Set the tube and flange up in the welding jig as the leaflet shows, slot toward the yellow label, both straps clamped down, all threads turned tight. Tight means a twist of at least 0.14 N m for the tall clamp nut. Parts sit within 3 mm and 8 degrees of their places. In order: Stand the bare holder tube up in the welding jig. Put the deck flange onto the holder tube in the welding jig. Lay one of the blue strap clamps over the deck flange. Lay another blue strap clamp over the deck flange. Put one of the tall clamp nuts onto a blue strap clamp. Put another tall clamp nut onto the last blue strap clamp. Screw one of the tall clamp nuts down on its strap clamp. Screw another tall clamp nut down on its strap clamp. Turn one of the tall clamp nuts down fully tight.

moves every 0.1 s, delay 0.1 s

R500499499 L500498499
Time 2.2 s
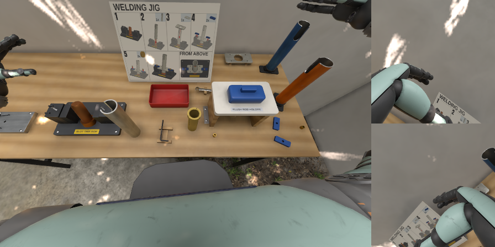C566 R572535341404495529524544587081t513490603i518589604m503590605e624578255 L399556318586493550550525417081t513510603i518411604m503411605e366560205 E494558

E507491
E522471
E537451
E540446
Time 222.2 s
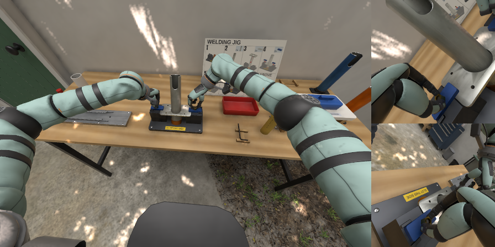C552 R508608354500600500403500477002t513529604i513549605m505537560e566559298 L463608357500600501470501405002t513471604i513451605m506463560e394561293 E505545

R502498498500539500500e535491493 L501498498500547501500i502514495
R502498498501541500500m500500497 L500499499500549500500m500500497
R501498499501541500500t504512496 L500498499500549499500t500489496
R501498499500537501500t504509497i502491497 L501498499500546499500t500492497i502511496
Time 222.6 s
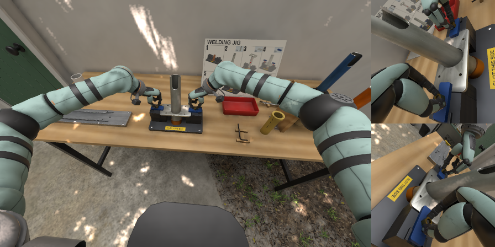C552 R508608354501600500408501539002t510529603i513549605m505537557e582553295 L462608358499600500413499451001t515470604i513449605m506463556e395563293 E505545

R501498499500523502500t502503499i501497499m500500501 L502499498500529500500t499498499i501504499m500500501
Rt502500500i500501500 L502498498500510500500t498501500i500500499
Rt502499500i499502500 Lt498501500i500499500
Rt502498500i499502500 Lt498501500i500498500
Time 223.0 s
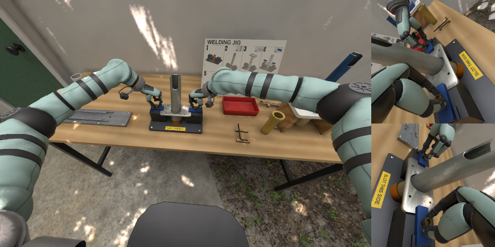C552 R508608354499600500422500563004t509527604i514551605m505537557e584549295 L463608357500600500401500484004t516472604i513449605m506463556e399564296 E505545

Rt501498500i499502500 Lt499502500i500497500
Rt501495500i500505500m500500501 Lt498505500i499494500m500500501
Rt502494500i500506500m500500502 Lt498508500i500494500m500501503
Rt502495501 Lt498506500i500496500
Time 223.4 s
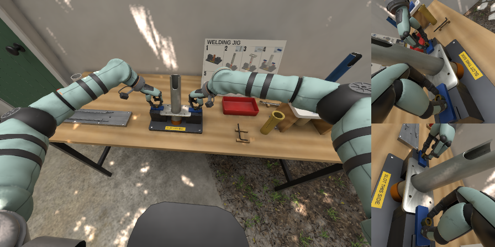C552 R508608354499600500422500562009t511524604i513554605m505537558e584549295 L463608357500600500401500484009t514475604i513444605m506463557e399564296 E505545

R501498498m500500502 Li500498500m500501503
Rm500500502 Lm500500502
hold
Rm500500502 Lm500500502
Lm500499502
hold
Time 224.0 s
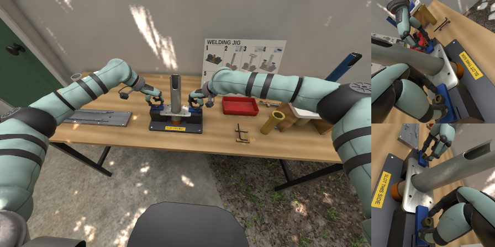C552 R509608354499600500422500562015t512520605i513558605m505537561e584549295 L463608357500600500401500484015t513480604i513441605m506464562e399564296 E505545

R500499498501499499500m500500501 L500499499500499500500
R500499498504494497500 L500499499499491500500
R500499498508488494500 L500498499497483499500
R499499496513484492500 L500498499494475497500
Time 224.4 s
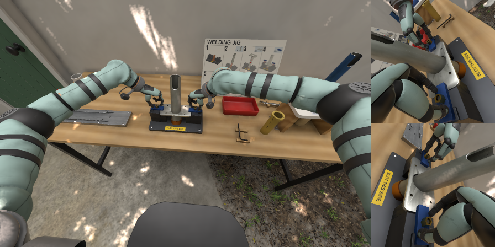C552 R509608354504600506416500555015t512520605i513558605m505537562e584549295 L463608358501600498404500470016t513480604i513441605m506463563e397564294 E505545

R499499495518481490500e502498499 L499499499492470496500
R500500495522481490500e505499498 L499498500491469494500
R500500495525482491500i499501500 L499498500490469491500
R501501495526483493500 L499499500490469489500
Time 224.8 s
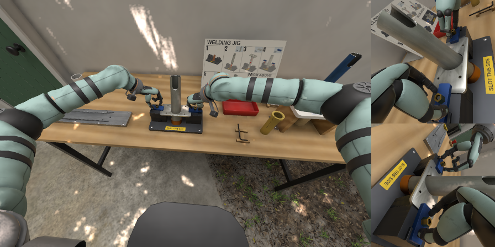C552 R509608354512593535405500532015t513520605i513558605m505537562e585548295 L463608358511599488424501435016t513480604i513441605m506463563e394562293 E505545

R501501495526485494500 L498499499491469487500
R501502495526486496500 L498500498492470485500
R501502496525487497500 L498500498493471484500
R502501497520490498500 L497500498494471483500
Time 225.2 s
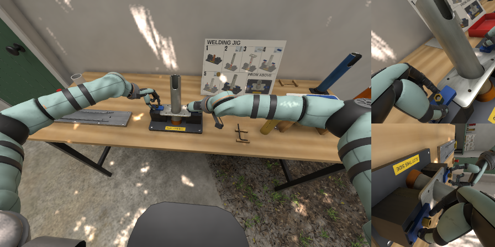C552 R508609353506568574400501507016t513520605i512559605m505537562e593559290 L462608358541590487468501405016t513480604i513441605m506463563e387561287 E505545

R502500498514494499500 L498500497496472481500
R501500499508497500500 L499501496499473480500
L498501496500474481500
L499500497501479485500
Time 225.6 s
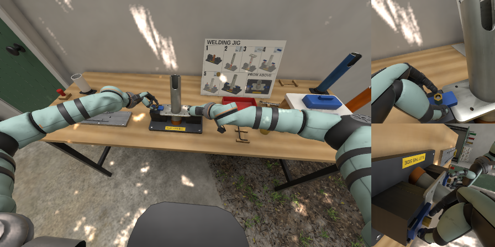C552 R509609353502557582400501501016t513520605i512559605m505537562e595565287 L462608357567574506509501400016t513480604i513441605m506463563e382568279 E505545

L500500498501486490500
L501500499501493494500
hold
hold
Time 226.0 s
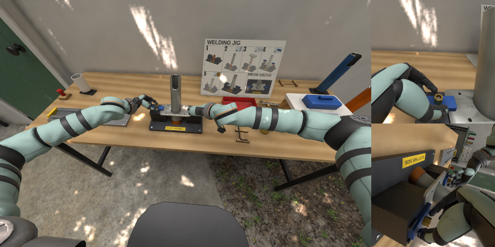C552 R509609353502557582400501501016t513520605i512559605m505537562e595565287 L462609358573567516522500402016t513480604i513441605m506463563e382575276 E505545

hold
R500498498500500501500 L500498498500499500500
Rt500503500i500498500 Lt500498500i500502500
R501498499500499501500t500505500i500496500 L500498499500500501500t500496500i500505500
Rt500505500i500496500 Lt500496500
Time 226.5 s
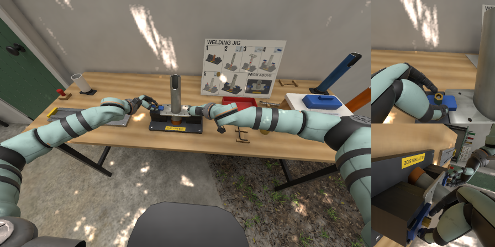C552 R508609353501557582400500501015t513520605i512559605m505537562e596565287 L462609357573567517523500403015t513480604i513441605m506463563e382576275 E505545

Rt500505500i500496500 L501498499t500496500i500505500
Rt500504500i500496500 Lt500496500i500505500
Rt500504500i500496500 Li501505500
Rt500505500i501496500 Lt500496500i501505500
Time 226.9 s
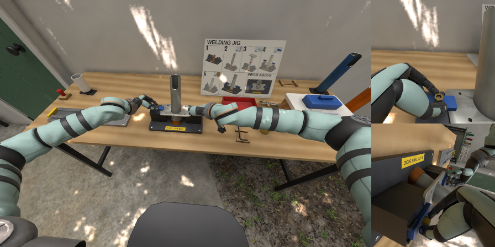C552 R508609353500557582400500500007t513526605i513554605m505537562e596565287 L462609357572567517523500403008t513475604i513447605m506463563e382575276 E505545

Rt500500499i501495500 Lt500496500i500501500
Rt500499499 Lt500496500
Rt500502500i500499500 Lt500495499i501508498
Rt502516495i502488495m500500499 Lt502482493i504522491m500500498
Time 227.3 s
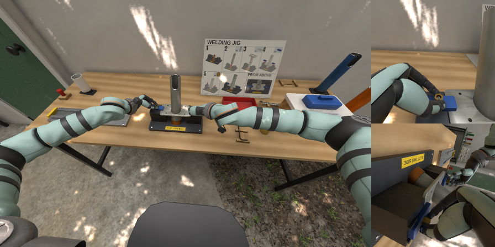C552 R509609353500557582400500500004t513527604i513550606m505537562e596565287 L462608357572567517523500403004t513472605i513449606m506463563e382575276 E505545

Rt503529488i504476488m500500497 Lt504471485i507532482m500500497
Rt505536480i507468480 Lt505467481i508535478
Rm500500497 Lm500500497
R500499498500501500500m500500497 L501498499500501500500
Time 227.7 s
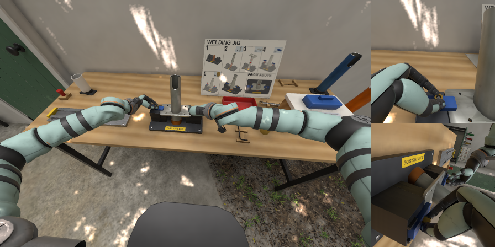C552 R509609353500557582400500500000t513530604i514549605m505537560e596565287 L462609357572567517523500403000t513470604i513451605m506463560e382575276 E505545

R499499498500506500500 L501498499500506500500m500500497
R498498499500511500500m500500497 L501499499500511500500
R498498499500514500500 L501499500500514500500
R498498499500514500500 L501498500499514500500m500500497
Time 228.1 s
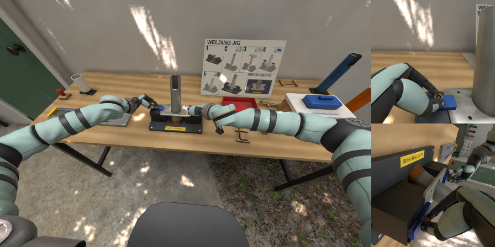C552 R509609353508557582400500509000t513530604i513548605m505537557e594568287 L462609357573567510514500401000t513469604i513451605m506463557e381571277 E505545

R498498499500514500500i507470481m500500498 L501498500499514500500
R499498499500514500500 L501498500500514500500
R499497499501514500500 L501498500501513501500t503468482m500500498
R499498499501515500500t506535480m500501498 L501498500500514500500
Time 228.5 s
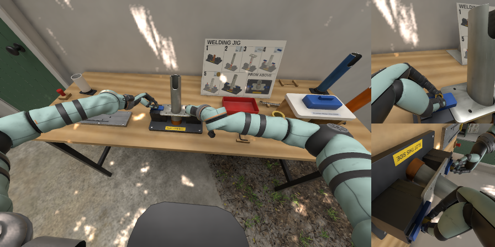C552 R508609353524558578405500530001t512529604i514548604m505537555e589575288 L462609358574567494493500400000t515470604i513452605m506463555e382562281 E505545

R499498499500515500500 L501498500500515500500
R499498499500514500500e480509504 L502497499500515500500
R499497499501514500500 L502497499500514500500
R499497499501514500500 L502498499500514500500
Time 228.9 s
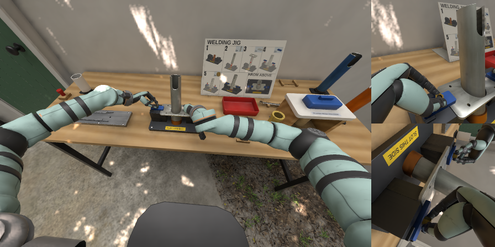C552 R508609353540558571413500550001t511529604i514548604m505538553e581580288 L462609358571567479472500404001t516471604i513452605m506463553e385569283 E505545

R499497499500514500500t508536480i506472483 L502497499500514500500t500466481m500499499
R499497499500515499500 L502497499500514500500
R500497499500515499500 L502497498500515500500
R500498499500513500500 L502497498500514500500
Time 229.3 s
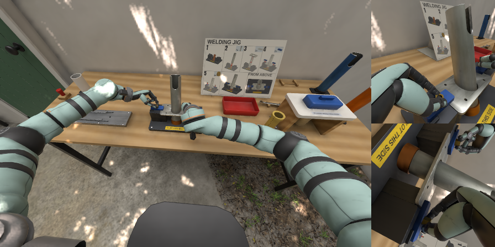C553 R508609353555558560426500567002t511528604i514547604m505538553e572585288 L462608358565567465453500412001t516471604i513452605m506462553e391573286 E505545

R500498498501508500500 L502497498500508500500
L502497497500503501500
hold
Rt510536479i506473484
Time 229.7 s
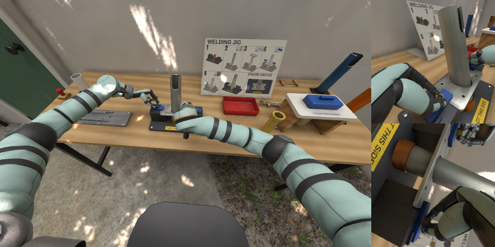C553 R508609353561558554435499576001t510528604i514547604m505538553e566588287 L462608358560567457442501419002t516471604i513452605m506462552e396573290 E505545

L501497498500500500500
hold
Lt498466481
hold
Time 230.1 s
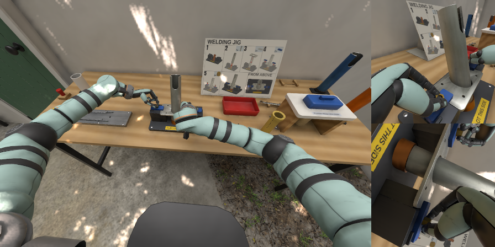C553 R508609353561558554434499576002t510528605i514547604m506538553e566588288 L462608358561567457442501419002t516471604i513452605m506462552e396573290 E505545

L501498498500500500500
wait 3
Rt511536480i506474486 Lt499467482i507532480
Rt505519493i502487494 Lt497483494i503517493
Rt499500500i500499500 Lt500501500i500500501
Rt500499500i500501500 Li500499500
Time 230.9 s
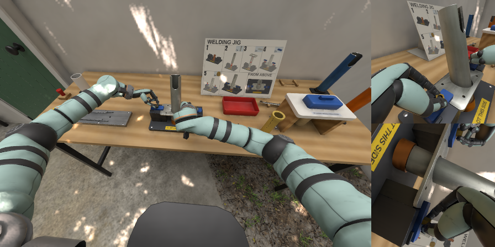C552 R508609353561558554434499576003t511528605i514548604m506538553e566588288 L462608358561567458442501418003t516472605i515452605m506462552e395574290 E505545

Rt500498500i500501500 Lt500501499i498499499
Rt501499500i500501500 Lt500502500i499499499
Rt500497500i500502500 Lt500503500i500499499
Rt502491499i500509500m500500503 Lt498508500i499492499m500500502
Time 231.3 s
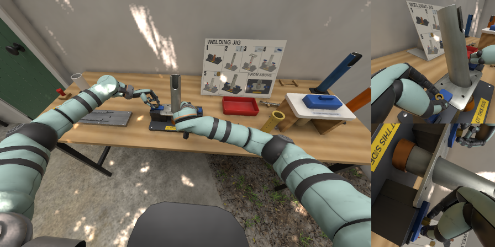C552 R508609353562558553435500576007t510525605i513551605m506538553e566588288 L462608358561567457442501419007t516475605i513448605m506462552e396574290 E505545

Rt502493499i500512500m500499505 Lt497506500i499491499m500501506
Rt502496500i500509501m500499503 Li499493500m500501504
Rt501500500i499502501m500499506 Lt498501500i500498501m499501506
R501493499499500501500 L501493498501500502500m499500505
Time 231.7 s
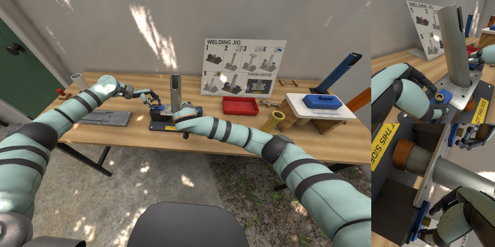C552 R508609353562558553435500576018t512519604i513561605m506537558e566588288 L462608358561567457442501419016t514480604i512440605m506463557e396574290 E505545

R501485498497500503500m500500505 L501485497502501505500
R501483497493500508500m500500502 L501483496505501509500m500500503
R502486497489501513500i500499500 L501487496510500514500
R502487497486501516500 L502489496513500518500
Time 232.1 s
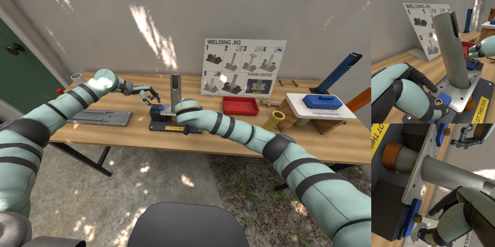C552 R508603352555570546435500576016t512520604i513559606m506536562e566587288 L462604358550578463441500419016t513481604i513441606m505463562e392567290 E505545

R502487497484500518500 L502489495515500521500
R503487497485500518500 L502489495516501522500
R503489497487501515500 L502490495515501522500
R502492497490500511500e504495502 L502491496513500520500
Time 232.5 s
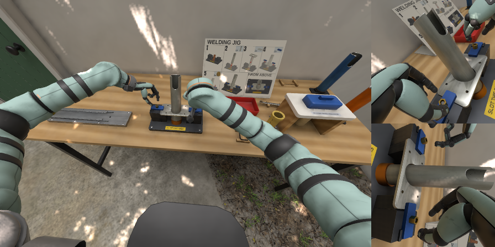C552 R508599351534590528436501577016t512520604i513559606m506536562e568587289 L461600357521596484441500419016t513481604i513441606m505463562e389556290 E505545

R501494498494500508500 L502492496512500517500
R502496499497501505500 L501493497509500513500
L501494497506501509500
L501496498504501505500
